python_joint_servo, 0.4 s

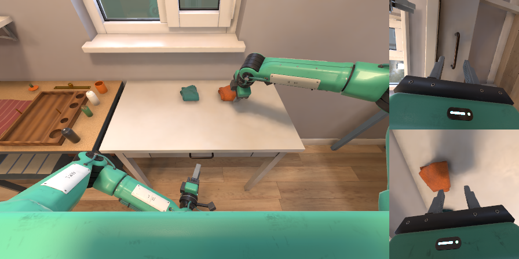R joints 91 39 -103 94 -110 64 -33, 702 -194 881, 39 3 -92, -92 -7 -39, 46. L joints 45 19 -121 110 -48 -95 19, 398 -16 711, 95 -27 -18, -17 4 -98, 44. Torso joints 593. Base. Head 0 53. Camera 129 -1 1376, 60 0 -80, 0 -100 0
right.servo_j([1.590, 0.676, -1.802, 1.641, -1.924, 1.110, -0.569])
right.gripper.move(0.046)
left.servo_j([0.781, 0.327, -2.116, 1.926, -0.831, -1.662, 0.331])
left.gripper.move(0.044)
torso.move(0.593)
base.move(0.000, 0.000, 0.000)
head.move(-0.002, 0.927)

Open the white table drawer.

left.servo_j([0.806, 0.310, -2.059, 1.822, -0.782, -1.555, 0.367])
